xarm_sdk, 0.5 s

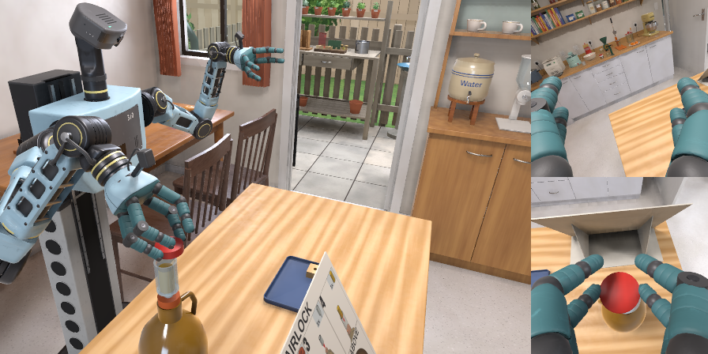R 507 -463 1146, 75 -17 -64, -22 -97 -1, 30, tips 19 -23 131, 19 23 131, -19 27 132, -19 -27 132. L 446 375 1279, 92 -37 -7, -38 -87 -32, 112, tips 19 66 131, 19 -66 131, -19 -66 131, -19 66 131. Base. Camera 780 -949 1517, -22 87 -43, 97 26 3
right.set_servo_cartesian([506.9, -462.8, 1145.9, -179.5, -50.5, -13.4])
right.set_gripper_position(230)
right.move_thumb(18.6, -23.3, 130.9)
right.move_index(18.6, 23.1, 131.1)
right.move_middle(-18.6, 27.5, 131.6)
right.move_ring(-18.6, -27.3, 131.6)
left.set_servo_cartesian([446.3, 375.3, 1278.6, -102.6, -71.0, -100.1])
left.set_gripper_position(850)
left.move_thumb(18.6, 66.1, 131.0)
left.move_index(18.6, -66.1, 131.0)
left.move_middle(-18.6, -66.1, 131.0)
left.move_ring(-18.6, 66.2, 131.0)
base.move(0.0, 0.0, 0.0)

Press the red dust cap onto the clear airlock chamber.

right.set_servo_cartesian([501.9, -472.1, 1136.3, -180.3, -50.1, -13.5])
right.set_gripper_position(234)
right.move_thumb(18.6, -23.2, 130.6)
right.move_index(18.6, 23.5, 131.2)
right.move_middle(-18.6, -12.1, 113.6)
right.move_ring(-18.6, 10.2, 114.6)
left.set_servo_cartesian([446.5, 375.5, 1278.5, -102.5, -71.0, -100.1])
